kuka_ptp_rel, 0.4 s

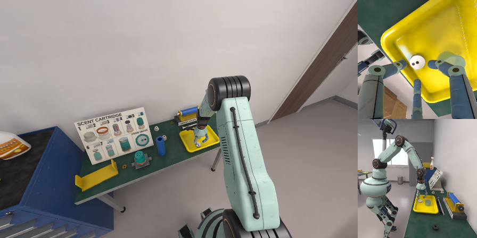R joints 24 41 99 6 33 38, 447 -215 61, -1 0 -100, 40 -92 0, 51, tips 0 -34 147, 29 17 146, -29 16 146. Torso joints 271. Base. Camera 46 170 776, 64 -35 -68, -48 -88 0

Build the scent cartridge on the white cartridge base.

PTP_REL {A1 0.01, A2 3.00, A3 -0.38, A4 0.44, A5 -2.61, A6 -0.52}
GRIP(51.4)
